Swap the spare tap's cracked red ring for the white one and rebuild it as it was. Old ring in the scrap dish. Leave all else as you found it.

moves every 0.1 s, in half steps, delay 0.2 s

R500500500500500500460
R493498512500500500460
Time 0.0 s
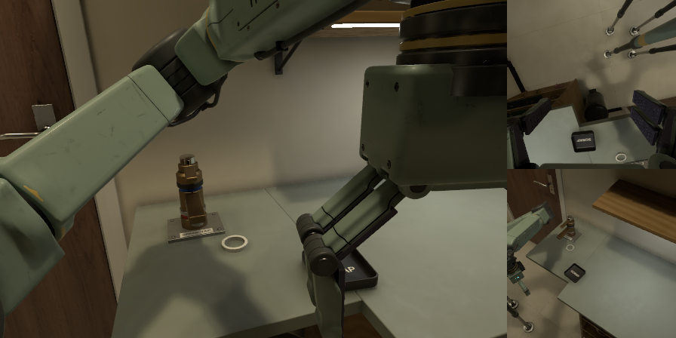C518 R527537291500600500400500497120e475502361

R483494530500500500460
R466488560500500500460e435506527
R452484587500500500460e395498531
R441482607500500500460e369500530
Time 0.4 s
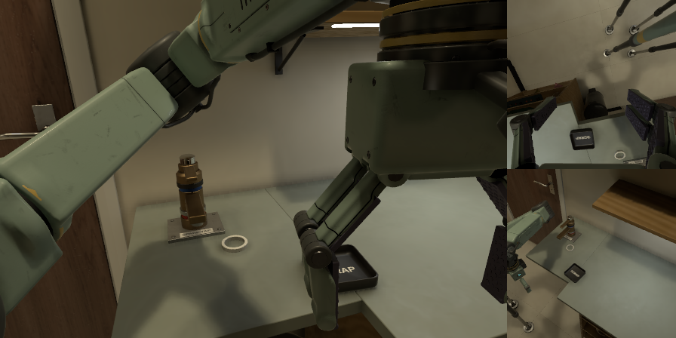C518 R525537295500600500400500497104e473503362

R435480615500500500460e360494517
R434480619502500501466e353486504
R434480619e358484490
R437480616e376494484
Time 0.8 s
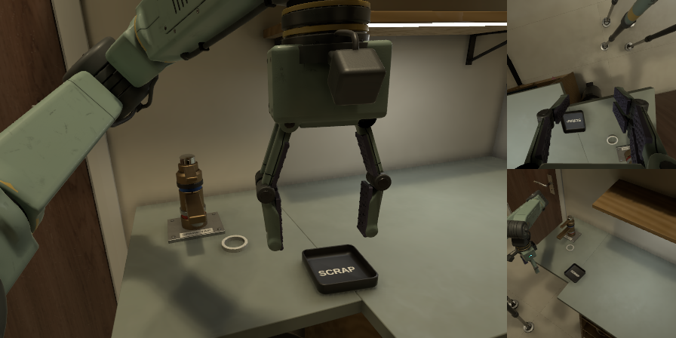C518 R513533317501600499400501497068e448503368

R435480618e382492474
R437482616e397490468
R434482619e407488463
R437482616e422482460
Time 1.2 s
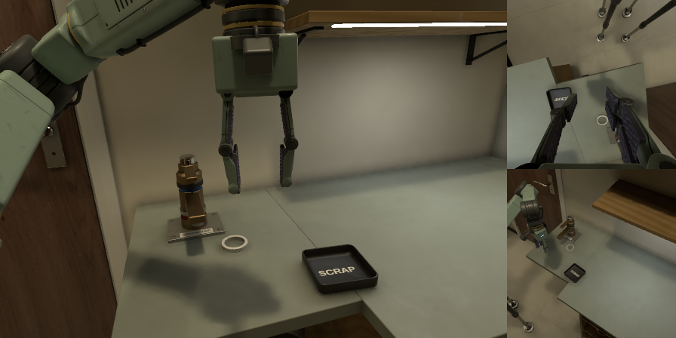C518 R499529341501600499400501497048e421501365

R434482619e435488465
R435484618e452494474
R437486619e465488474
R438488617e477492481
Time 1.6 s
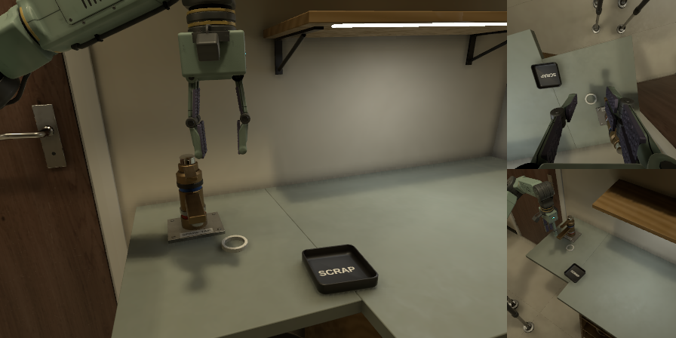C518 R486525365501600499400501497048e404499358

R438486617e488504496
R437492619502500501500e495492493
R439498616e501484493
R449504595e506492499
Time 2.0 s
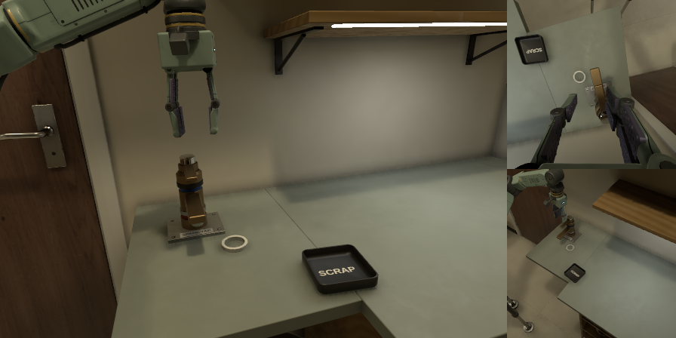C518 R473522389501600499400501497048e398499354

R463510571
R483514540
R496510517
hold
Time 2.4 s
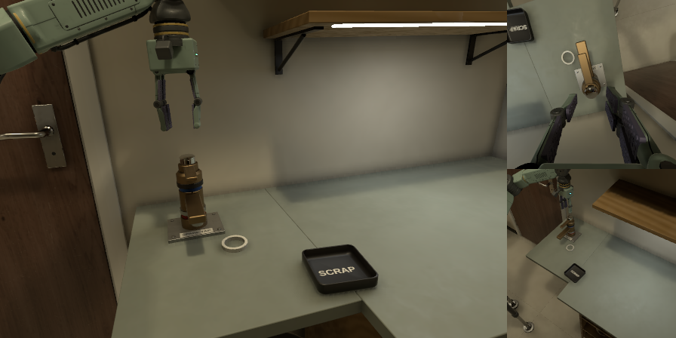C518 R463524407500600499400500497048e398498354

R503502500
hold
R500502500
hold
hold
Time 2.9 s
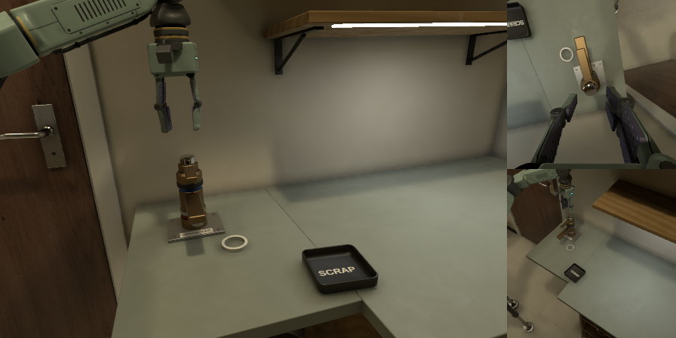C518 R463525408500600500400500497048e398499355

R502500501500500500497
R505504504
R506512508
R505526507
R502538504
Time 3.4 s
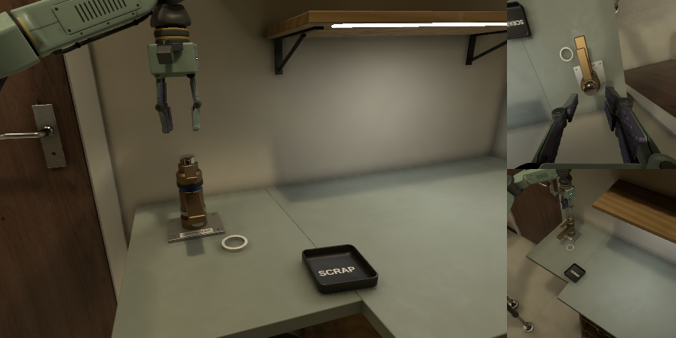C518 R463525408500600500400500497045e399499355

R502550501
R500556500
R500554500
R500544500500500500495
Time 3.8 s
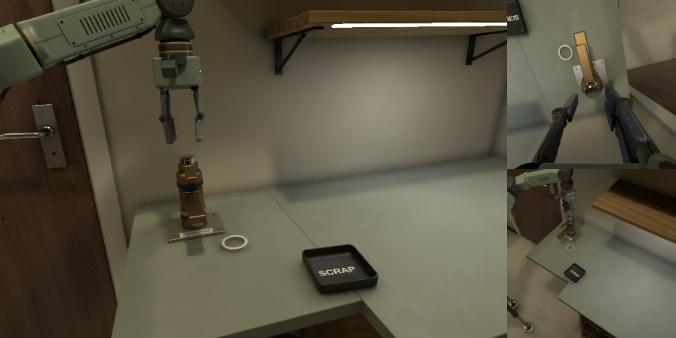C518 R464532409500600500400500497045e398502356

R500528500
R500514500
hold
hold
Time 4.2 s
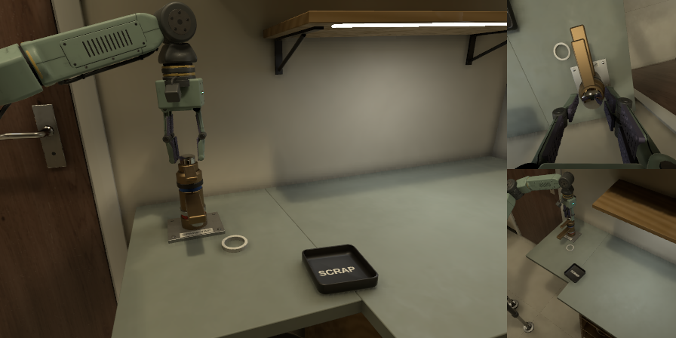C518 R464541409500600500400500497041e395507356

R500500500500500500460
hold
hold
hold
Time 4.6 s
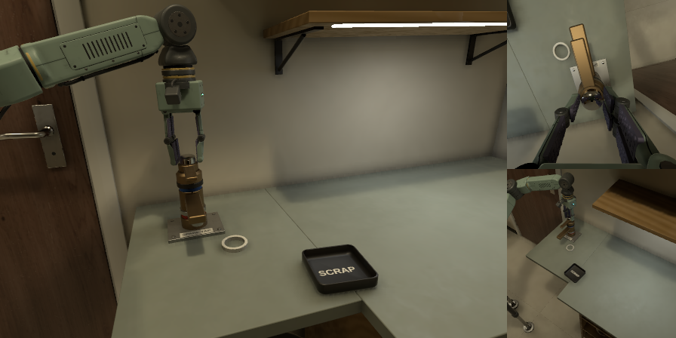C518 R464542409500600500400500497036e395507356

hold
hold
hold
hold
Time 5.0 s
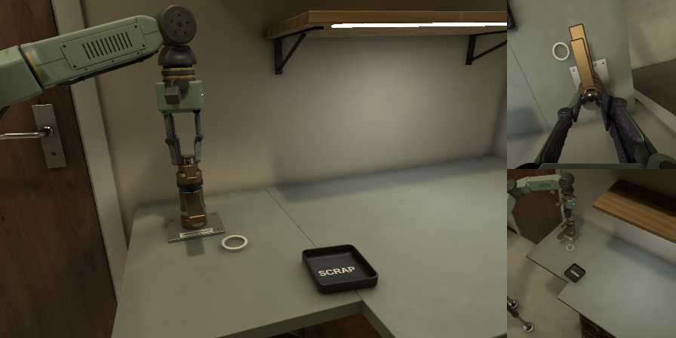C518 R464542409500600500400500497032e395507356

R500492500
R501482498
R506466489
R513462474500498500500
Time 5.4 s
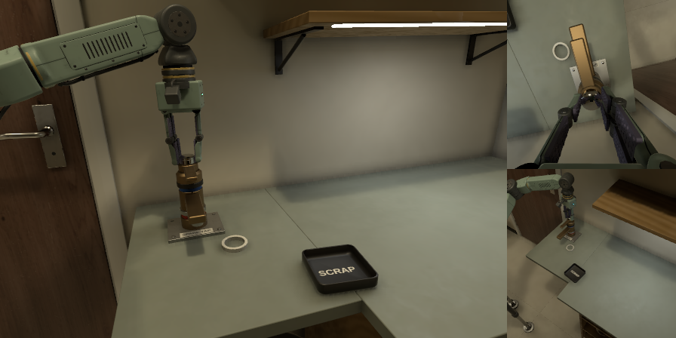C518 R464541409500600500400500497032e395507356

R531470443500496500500
R548488413500494500500
R559512393500494500500
R561528387498492499500
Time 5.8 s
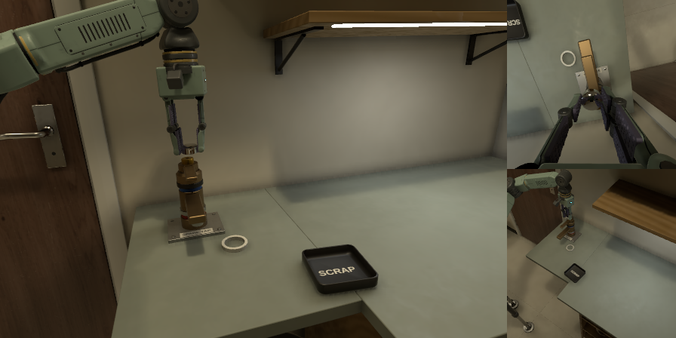C518 R468535401500600500400500495032e396503355

R558544390498492499500
R557554395498492499500e509498505
R556566396498492499500e516498508
R554574402498492499500e521502515
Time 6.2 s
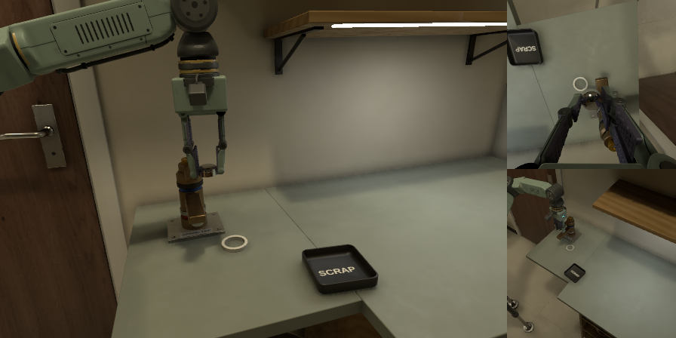C518 R480541378500600501401500490032e395501354

R549586411498492499500e528508520
R543596422497494497500e531514522
R535608435497494497500e531524525
R526612452498494499500
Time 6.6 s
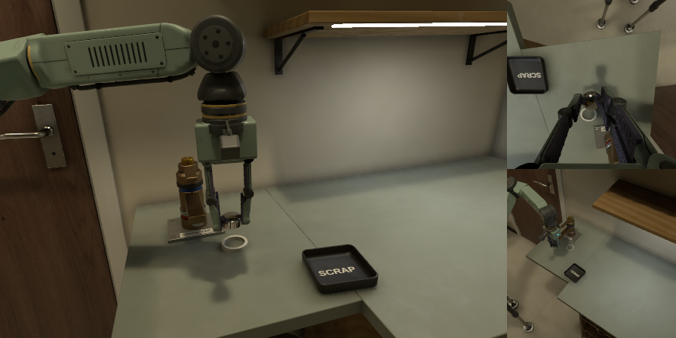C518 R490557359499600501401500484032e400501357

R516594471
R506566489
R500534497
R500516500500498500510
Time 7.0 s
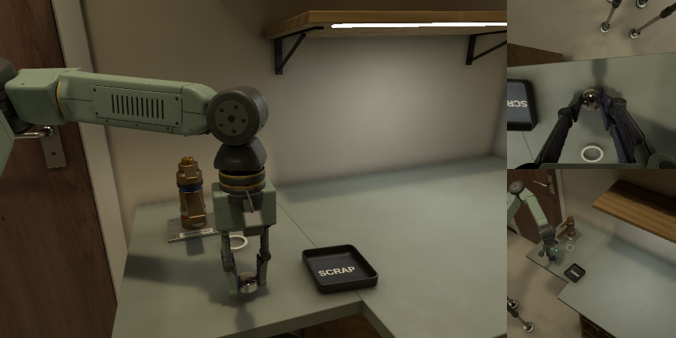C518 R495577351499600500402499481032e406506362

R500504500500498500506
hold
hold
hold
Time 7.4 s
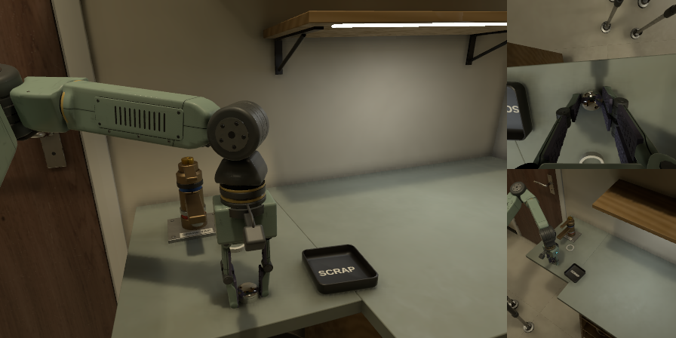C518 R495580351500600500402500480038e406508363

hold
R500480500500502500508
R499454502
R497422507500506500500
R492400516500512500493
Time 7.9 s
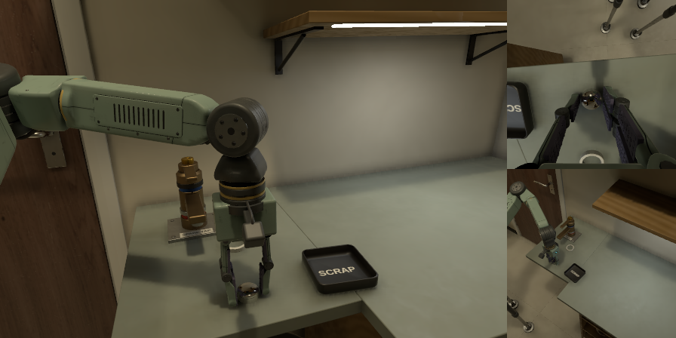C518 R495578351500600500402500481041e406508363

R483388533500518500500
R475386547500522500500
R465400562500522500500
R457408578499524502500
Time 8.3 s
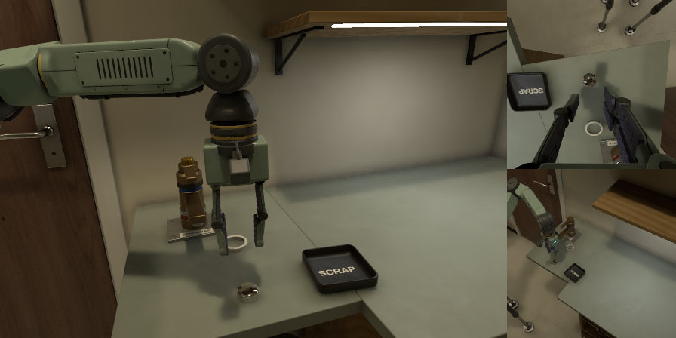C518 R493557355500600500401500490037e403502359

R451422592499524502500
R449438598502524501500
R444452604502524501500
R440464609502524501500e493504497
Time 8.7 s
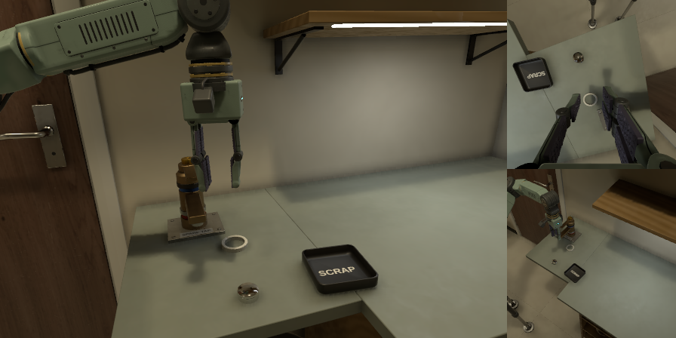C518 R484539371501600499400501507037e398502356

R438478614502524501500e493486489
R438492614502524501500e498488493
R444512604502520501500
R451532592502516501500
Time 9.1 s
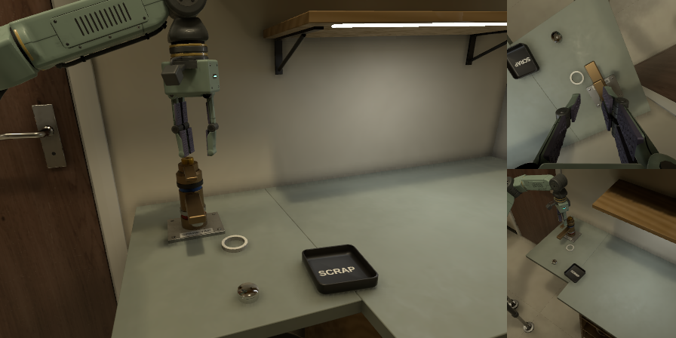C518 R472533393501600499403501523037e396502355

R468544559502510501500
R484544529502504501494
R495532509
R500516503502500501463
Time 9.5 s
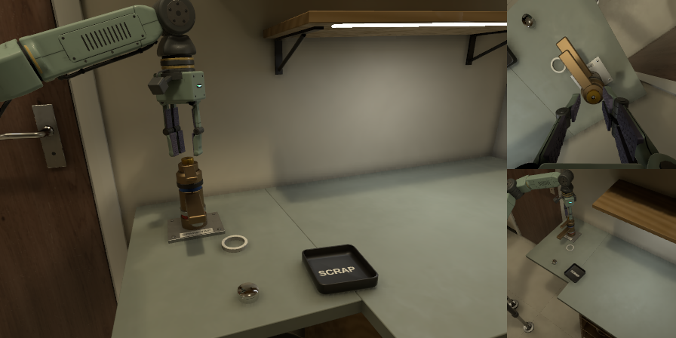C518 R464539408501600499406501533037e396506356

R500506500
hold
hold
hold
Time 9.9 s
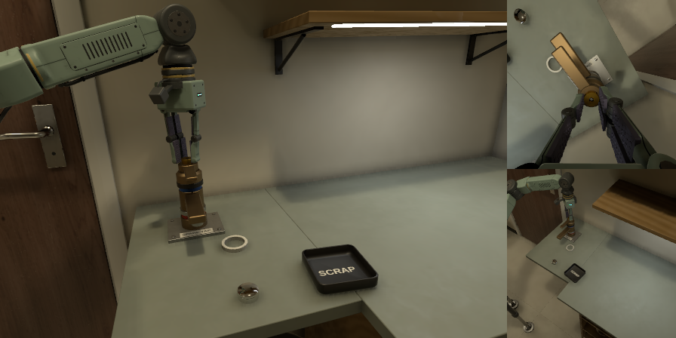C518 R464542409500600500406500533024e395508357

hold
hold
hold
R500502500500450500500
